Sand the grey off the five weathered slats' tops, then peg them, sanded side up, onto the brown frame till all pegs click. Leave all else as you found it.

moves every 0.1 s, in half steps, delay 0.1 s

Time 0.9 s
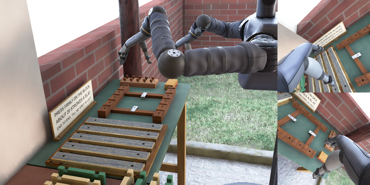C523 R550624641500600500403500525096t515488623i521606624m504606625r487607622l472604602e624602694 L490600568500600500597500475096t515512623i521394624m504394625r487393622l472396602e521580486

R500460500e500460500 L500460500e500460500
R500460500e500460500 L500460500e500460500
R500462500e500462500 L500462500e500462500
R500464500e503464500 L500464500e500464500
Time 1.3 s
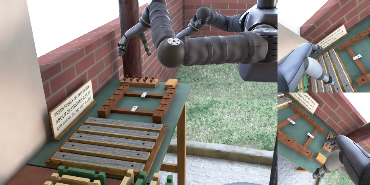C523 R550615642500600500403500525096t515488623i521606624m504606625r487607622l472604602e624593694 L490591568500600500597500475096t515512623i521394624m504394625r487393622l472396602e521571486

R500460500e500460500 L500460500e500460500
R500462500e500460500 L500462500e500462500
R500466500e503462500 L501466498e501464498
R500474500e506464500 L501474498e500468497
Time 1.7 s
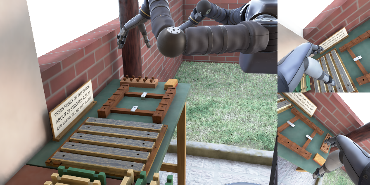C523 R550607642500600500403500525096t515488623i521606624m504606625r487607622l472604602e624584694 L490583568500600500597500475096t515512623i521394624m504394625r487393622l472396602e521562486

Re506478500 L500488500
hold
R500500500
hold
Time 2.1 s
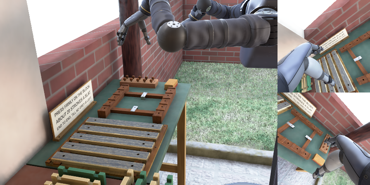C523 R550605642500600500403500525096t515488623i521606624m504606625r487607622l472604602e625579694 L491581568500600500597500475096t515512623i521394624m504394625r487393622l472396602e522558485

hold
hold
B505500503
B517500510
B531500518
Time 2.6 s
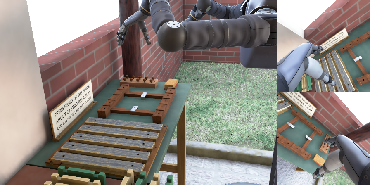C523 R549604642500600500403500525096t515488623i521606624m504606625r487607622l472604602e624579694 L490580568500600500597500475096t515512623i521394624m504394625r487393622l472396602e521558485

B542501525
L484508500 B551502531
L493504496 B557502534
R498498496 B560502534
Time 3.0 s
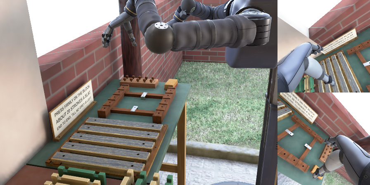C523 R525605639500600500402500518096t515488623i521606624m504606625r487607622l472604602e596579697 L472580561500600500598500482096t515512623i521394624m504394625r487393622l472396602e509558481

B559502534
B555502532
B548501527
B538501521
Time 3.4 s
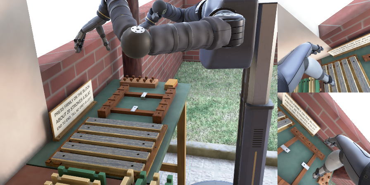C523 R491605632500600500400500507096t515488623i521606624m504606625r487607622l472604602e556580697 L446581549500600500600500493096t515512623i521394624m504394625r487393622l472396602e493558473

B526501516
R511496502 L509494502 B513500508
B503500496
B499500483
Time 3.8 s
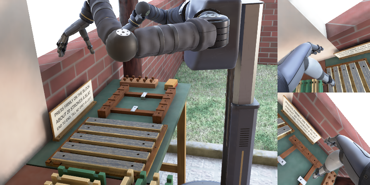C523 R475605628501600500400501502096t515488623i521606624m504606625r487607622l472604602e537579696 L434581543501600500600499498096t515512623i521394624m504394625r487393622l472396602e485558469

B499500470
L499500504 B500500457
R497502503 B500500447
B500500438
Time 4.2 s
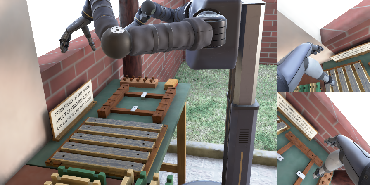C523 R482604636500600500401500511096t515488623i521606624m504606625r487607622l472604602e549579699 L434580555500600500599500489096t515512623i521394624m504394625r487393622l472396602e477558478

L503498503 B500500432
R504498501 B500500428
B500500428
B500500431
